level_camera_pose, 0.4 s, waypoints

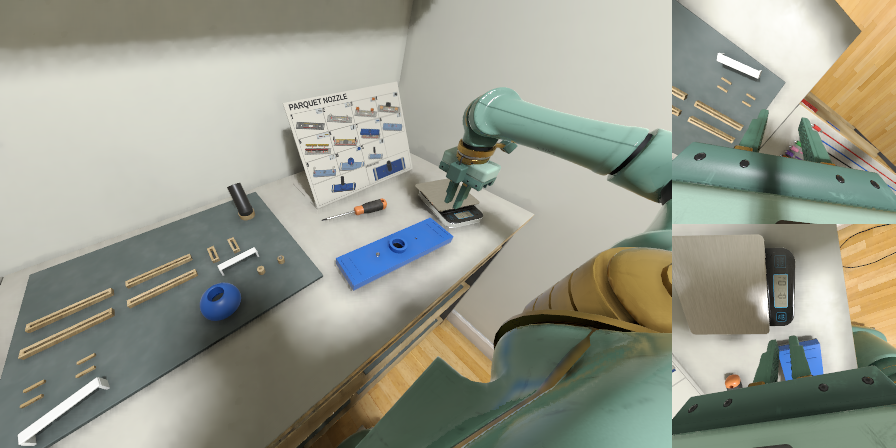R 298 354 448, 5 100 2, 48 0 -88, 16. L -485 290 -25, 0 100 1, -51 0 -86, 43. Base. Head -37 44. Camera 449, 0 70 72, 100 0 0
R575588362505600502548500412016 L379572244500600501449500414043 B500500500 E500500

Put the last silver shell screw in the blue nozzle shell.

R536582351503600501551499414016
